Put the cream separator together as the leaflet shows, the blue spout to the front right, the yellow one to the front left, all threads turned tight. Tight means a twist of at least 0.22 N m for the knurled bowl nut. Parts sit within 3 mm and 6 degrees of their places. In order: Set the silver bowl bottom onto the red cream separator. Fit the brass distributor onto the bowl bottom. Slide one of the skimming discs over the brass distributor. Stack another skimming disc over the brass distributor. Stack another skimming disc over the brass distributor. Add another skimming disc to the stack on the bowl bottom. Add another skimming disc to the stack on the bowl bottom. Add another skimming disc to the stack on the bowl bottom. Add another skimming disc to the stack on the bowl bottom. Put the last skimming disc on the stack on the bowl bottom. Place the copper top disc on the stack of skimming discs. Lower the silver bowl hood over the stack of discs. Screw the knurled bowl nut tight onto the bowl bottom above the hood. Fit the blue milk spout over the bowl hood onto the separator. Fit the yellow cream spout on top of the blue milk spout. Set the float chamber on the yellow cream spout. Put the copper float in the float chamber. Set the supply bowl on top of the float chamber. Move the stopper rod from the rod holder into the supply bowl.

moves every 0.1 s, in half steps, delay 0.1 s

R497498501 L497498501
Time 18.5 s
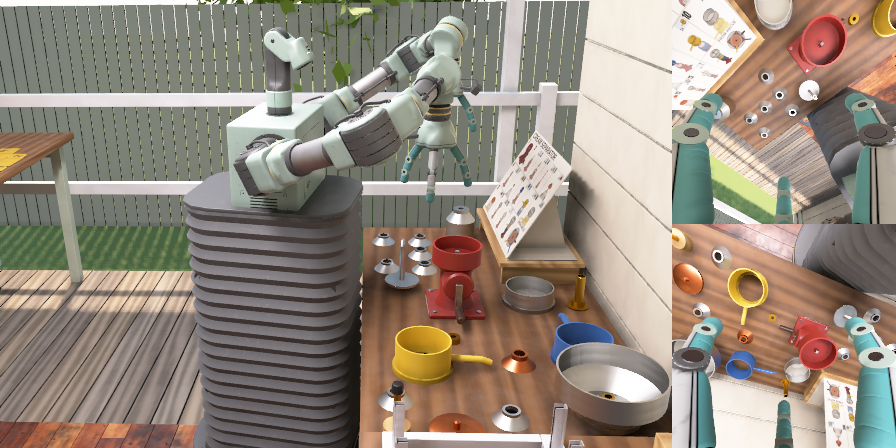C521 R550620618500600500522500598142t500418647i571541647m429541647e511578562 L567608696500600500478500402142t500582647i571459647m429459647e551569761

R497492501 L497492501
R497480501e502484501 L497480501e502484496
R497460501e501464503 L497460501e502464496
R497442501e501448503 L496442500e500448496
R497438501e501444503 L496438500e500444496
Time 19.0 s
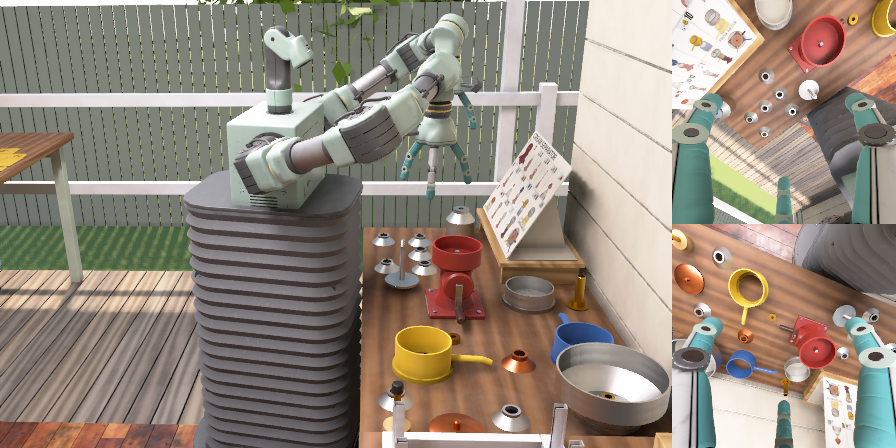C521 R550616618500600500522500598142t500418647i571541647m429541647e511573562 L567604696500600500478500402142t500582647i571459647m429459647e550564761

R496442500e501448503 L496442500e502446496
R497444501e502448501 L498444499e502448496
R498452499e504454500 L498452499e505454498
R498466499e505466498 L498466499e507466499
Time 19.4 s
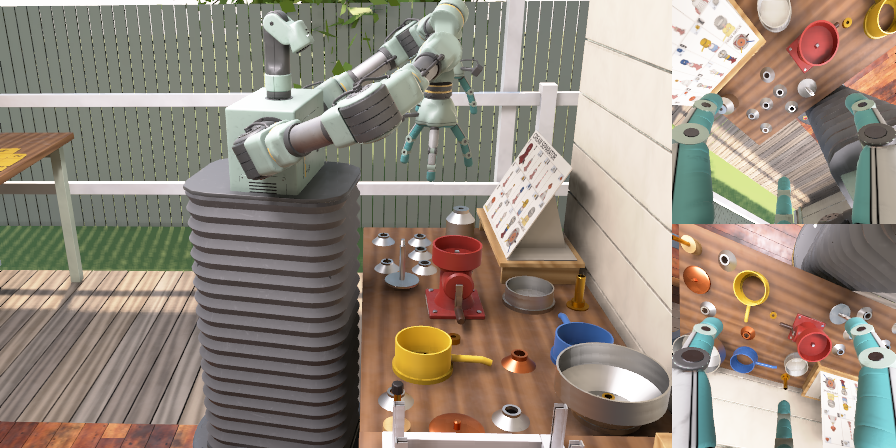C521 R550606618500600500522500598142t500418647i571541647m429541647e511564562 L566594696500600500478500402142t500582647i571459647m429459647e550554761

hold
hold
hold
hold
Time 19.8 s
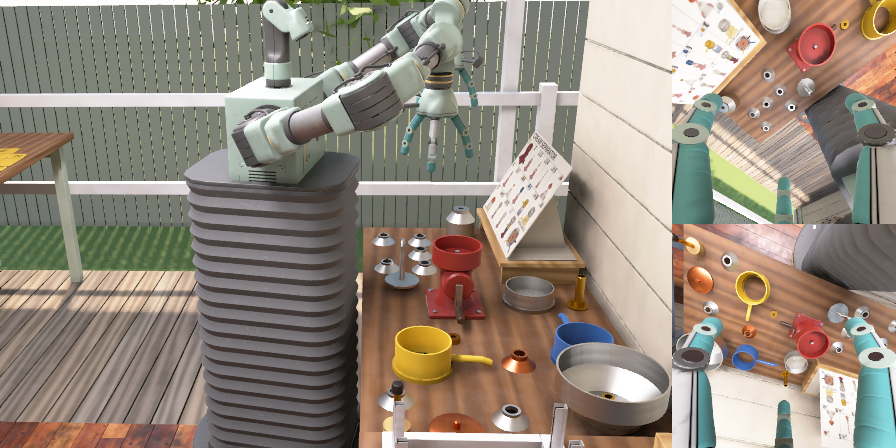C521 R550604618500600500522500598142t500418647i571541647m429541647e511562562 L566591696500600500478500402142t500582647i571459647m429459647e551552761

L497496501
hold
R494498498 L494502499t500495500i495503500m505503500
R482504481 L483518493500498500500t500488500i489506500m511506500
R463512458 L470540485500496500500t500488500i490506500m510506500
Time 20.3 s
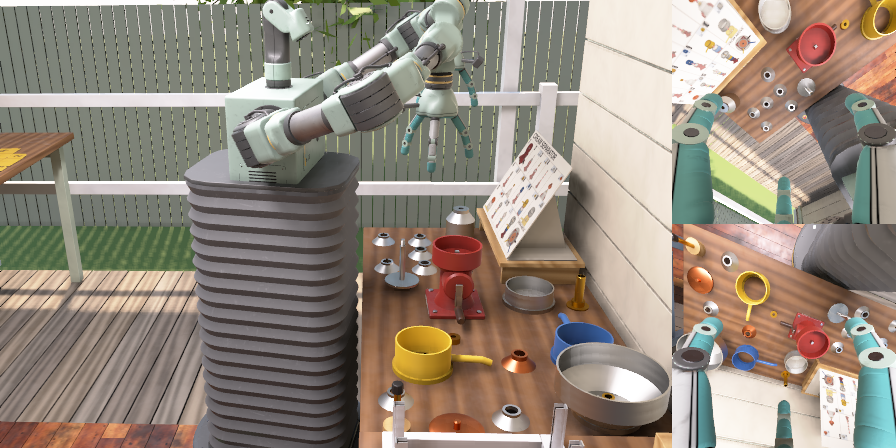C521 R550604618500600500522500598142t500418647i571541647m429541647e510562561 L566592696500600500478500402141t500579647i568461647m432461647e551553761

R443520430 L452566475500494500500t500490500i491505500m509505500
R427528410 L440584468500492500500t500494500i490506500m509506500
R419532400 L432596465500492500500t500495500i490506500m510506500
R415538398 L431602464500492500500t500495500i490506500m510505500
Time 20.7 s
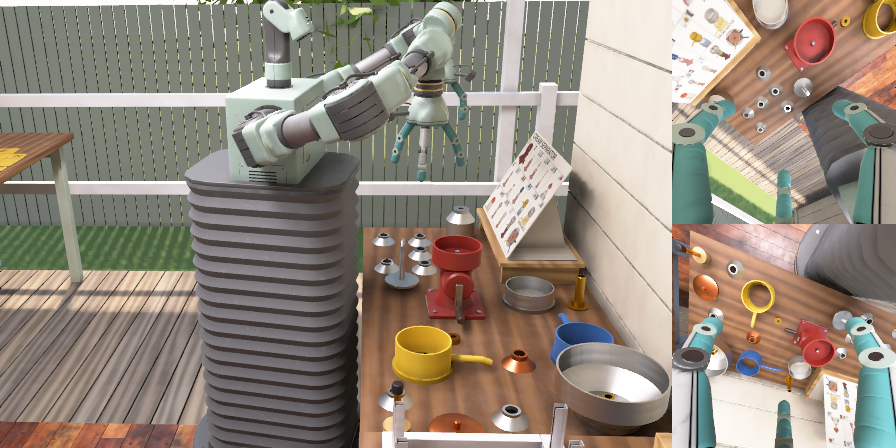C521 R540608606500600500522500598142t500418647i571541647m429541647e497567549 L559603692500600500482500402113t500566647i555468647m444468647e556561759

R416542401 L435606468500492500500t500494500i490506500m510505500
R419548405 L441610470498490499500t500493500i490506500m510506500
R424558409 L449616476498490499500t500492500i490506500m510506500
R432566419 L455618479500490500500t500491500i490506500m510506500
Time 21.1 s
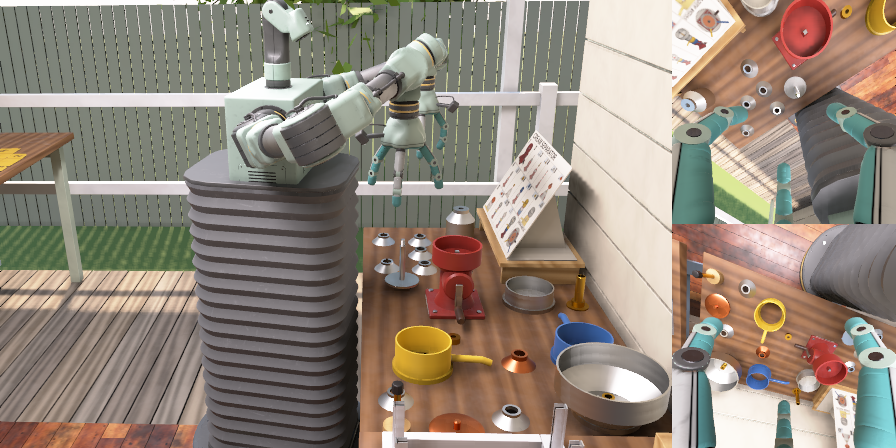C521 R527616589500600501522499598142t500418647i571541647m429541647e477575538 L548622686500600500487500401090t500559647i544475647m456474647e562574753

R452566445 L461622484500490500500t500491500i490506500m510506500
R471558470 L467622486499490502500t500491500i490506500m510506500
R489536491498500499500 L473626491497492501500t500491500i495503500m505503500e512602477
R496516500 L481626494498492499500t500488500i496502500m505503500e507602483
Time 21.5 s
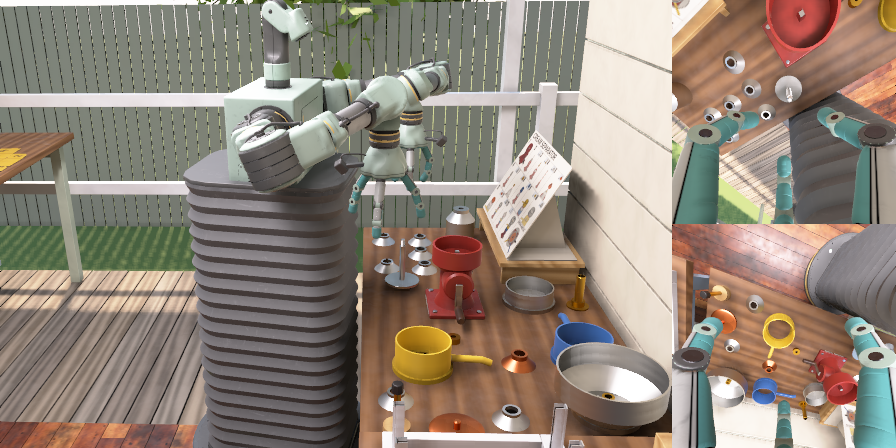C521 R519627579500600501522499598142t500418647i571541647m429541647e467583534 L542643682500600500493500400066t500548647i532482647m467481647e566589748

L484626496498492499500t500488500
L488618497500492500500t500496499i493504498m507504498
L492598499500494500500t500488496i482510493m518510493
L496572500t500495499i495503499m505503499
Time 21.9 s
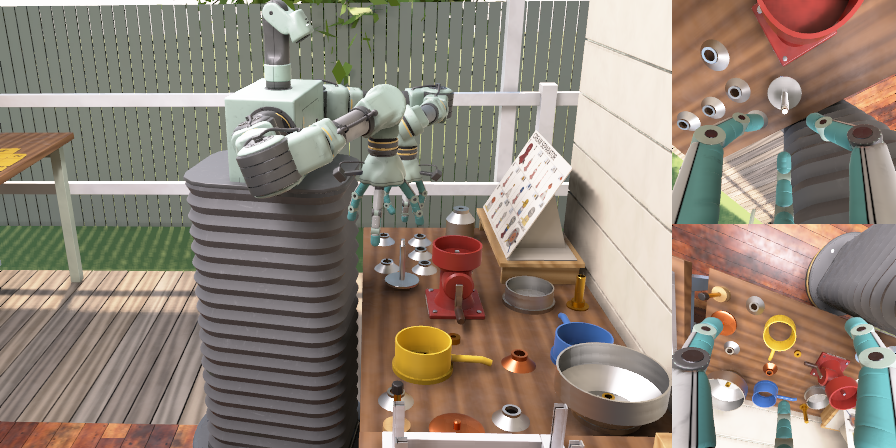C521 R519628579500600500522500598142t500418647i571541647m429541647e466583534 L540664681500600500497500400051t500537647i528484646m473484646e566605746

L497542501t500498501i505497502m495497502
hold
Li507496502
Lm497498500
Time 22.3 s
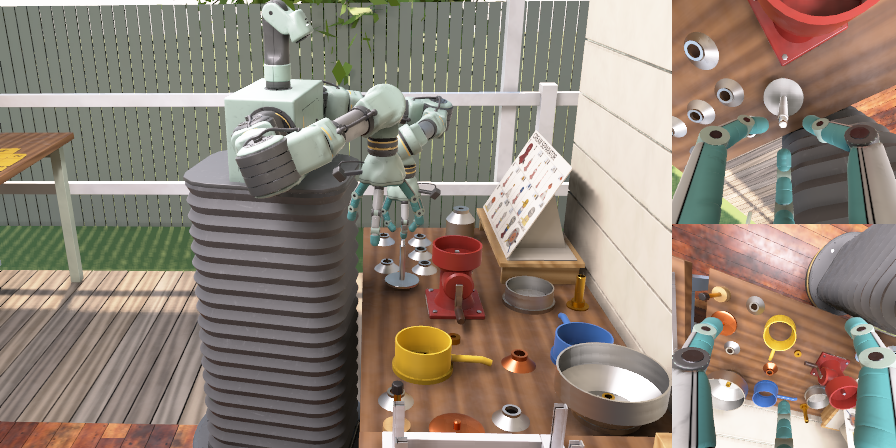C521 R519628579500600500522500598142t500418647i571541647m429541647e466583534 L539672681500600500498500400049t500534647i528484647m472484647e566609746

L498496504500498500500
hold
hold
L499498502
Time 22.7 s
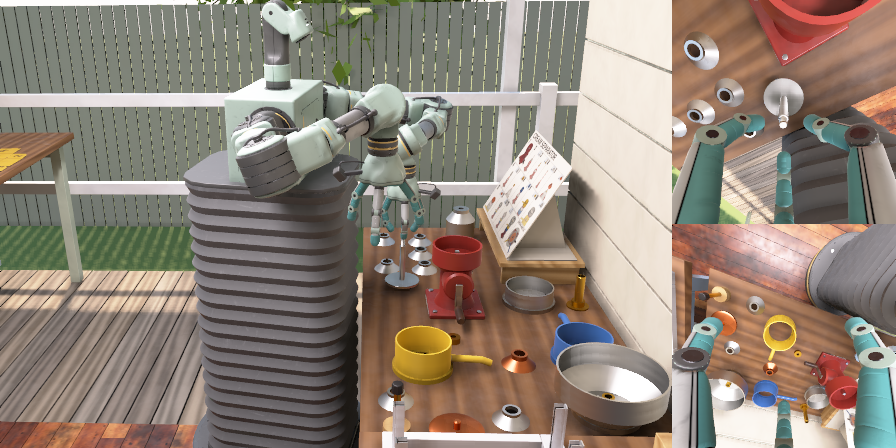C521 R519628579500600500522500598142t500418647i571541647m429541647e466583534 L539672681500600500499500400051t500534647i529483647m471483646e566609746

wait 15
R498496504 L498496504
R498494504
hold
L497496503
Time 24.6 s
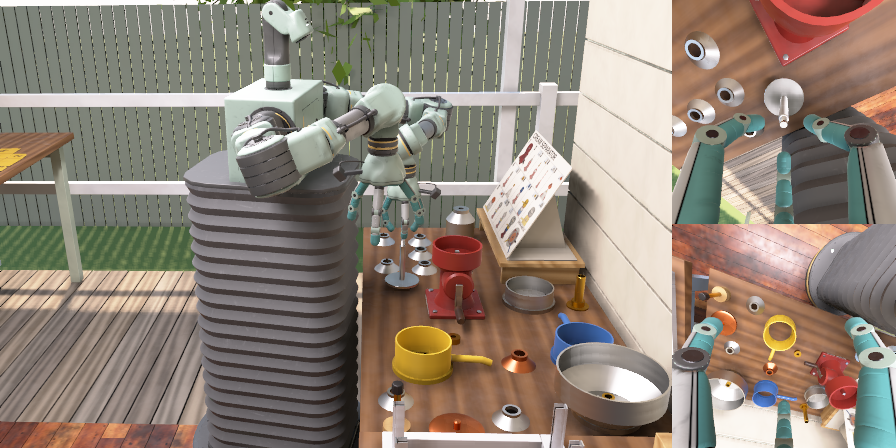C521 R519628579500600500522500598142t500418647i571541647m429541647e467583534 L539672681500600500499500400051t500534647i529483647m471483646e566609746

R497496503
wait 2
L498516504t500494500i495503500m504503500
R498498504 L498536504
L498562504t500494500i495503500
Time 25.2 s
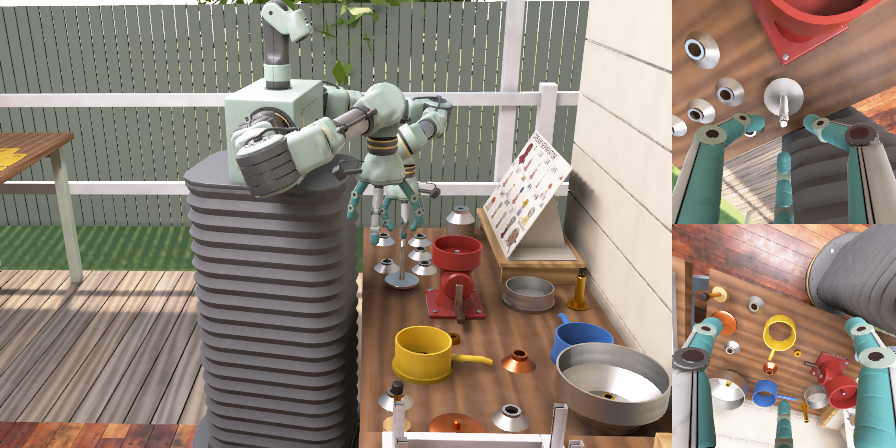C521 R518628579500600500522500598142t500418647i571541647m429541647e466583534 L539673681500600500499500400047t500531647i527484647m472484646e565610746

L499572502t500494500i495503500m504502500
L499568502t500494500i495503500m504502500
L497554501t500494500i495503500m504502500
L497532503t500494500i495503500m504502500
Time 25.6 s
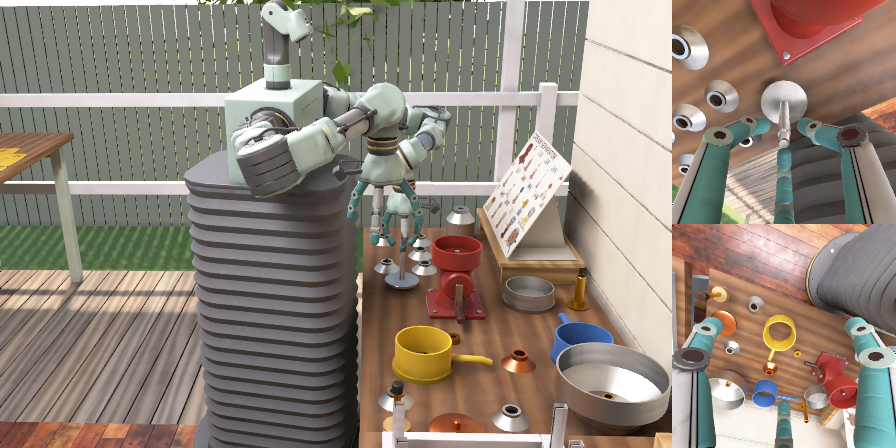C521 R519628579500600500522500598142t500418647i571541647m429541647e467583534 L539684682500600500499500400034t500524647i521488647m477487646e564618746

L497514501t500494500i495503500m504502500
Lt500494500i495503500m504502500
Lt500494500i495503500m504502500
Lt500494500i495503500m504502500
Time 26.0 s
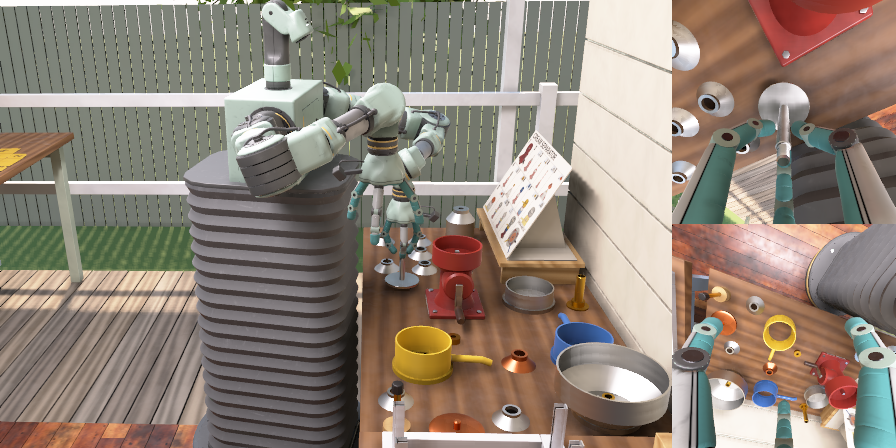C521 R518628579500600500522500598142t500418647i571541647m429541647e467583534 L539687681500600500499500400022t500517647i516491647m481489647e563619746

Lt500494500i495503500m504502500
L498498504t500500499i499501499m504503500
Lm504503500
Lm504503500
